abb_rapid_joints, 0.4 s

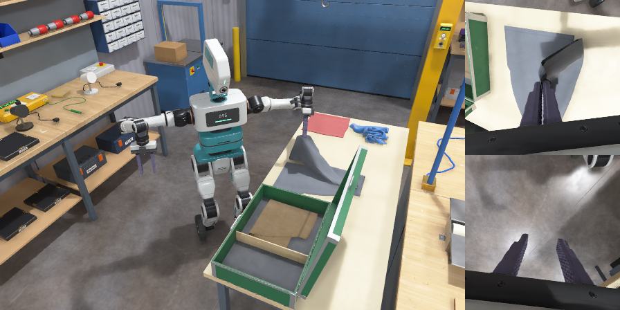R joints 84 92 -58 111 -85 107 -149, 356 -479 219, 14 -2 -99, 21 98 0, 56. L joints 153 104 -114 119 -81 109 -93, 337 445 236, 31 -14 -94, -85 40 -34, 4. Torso joints 318. Base. Camera 1903 -417 1319, -80 21 -57, 28 96 -4
T_ROB_R: MoveAbsJ [83.9,91.9,-58.4,110.7,-84.5,106.8,-148.7], vmax, fine, tool0;
T_ROB_R: g_MoveTo 56.4;
T_ROB_L: MoveAbsJ [152.9,103.5,-114.5,118.7,-81.0,108.7,-93.3], vmax, fine, tool0;
T_ROB_L: g_MoveTo 4.1;
Set_torso [317.7];
Set_base [0.0,0.0,0.0];

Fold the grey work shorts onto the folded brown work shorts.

T_ROB_R: MoveAbsJ [84.0,91.3,-58.2,110.4,-84.6,107.2,-148.7], vmax, fine, tool0;
T_ROB_L: MoveAbsJ [149.1,106.9,-107.2,119.4,-81.3,112.6,-93.1], vmax, fine, tool0;
T_ROB_L: g_MoveTo 6.2;
Set_torso [316.0];
Set_base [0.0,0.0,-2.5];
